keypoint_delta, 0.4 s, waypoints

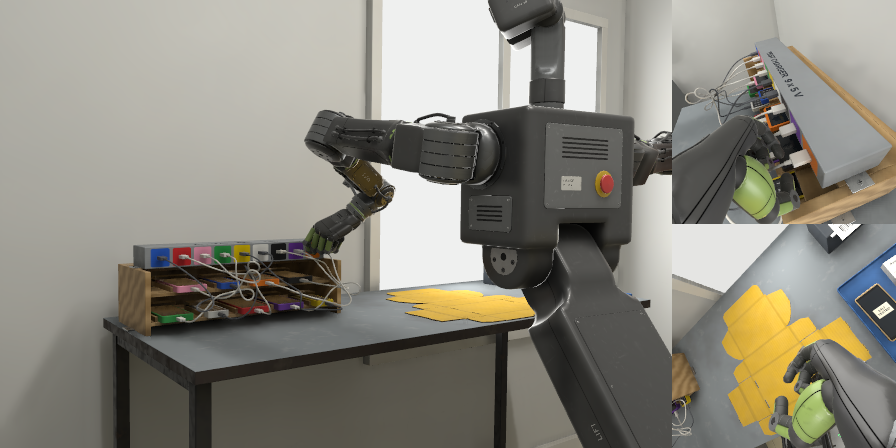R 527 38 1807, -77 42 -48, 1 77 64, 8, tips 17 30 107, 18 64 108, 6 44 74, -10 40 66, -21 39 59. L -40 155 1629, -27 89 37, 83 1 56, 10, tips 17 -29 106, 17 -65 108, 7 -44 74, -10 -40 66, -21 -39 60. Base. Camera 303, 0 5 100, 100 -1 0

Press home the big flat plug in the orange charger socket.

R499499500501498497501505503t500500500i500500500m500500500r500500500l500500500 L498502503494500494506500502t500495500i501505500m500500500r500500500l501500500 B500500499
